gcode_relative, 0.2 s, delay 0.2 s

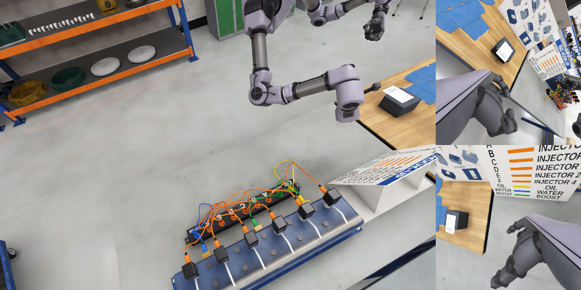R 484 -329 249, -23 89 -40, 47 -26 -84, 64, tips 15 -6 124, 25 101 126, 5 44 74, -11 40 66, -27 38 60. L 455 200 273, -49 -85 -18, -67 24 70, 13, tips 16 -27 108, 23 -66 110, 5 -44 74, -11 -40 66, -27 -38 59. Base. Camera 435 -1110 893, -40 46 -79, 85 51 -13

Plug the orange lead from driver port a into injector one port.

T1 G91 G1 X-11.3 Y45.5 Z7.8 A7.4 B-5.4 C6.6 S71.6
